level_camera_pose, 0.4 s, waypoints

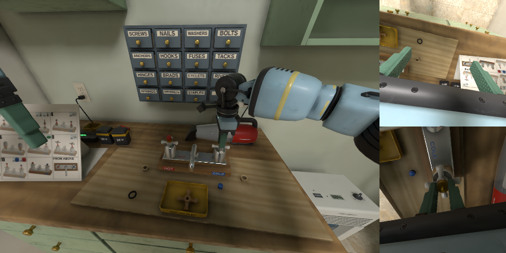R 120 308 372, 0 100 0, 6 0 100, 20. L -315 130 172, 0 100 0, -99 0 12, 110. Base. Head 7 32. Camera 453, 0 54 84, 100 0 0
R530577343500600500506500600020 L421533293500600500401500512110 B500500500 E500500

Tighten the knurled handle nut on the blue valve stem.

R530577343500600500530500595000
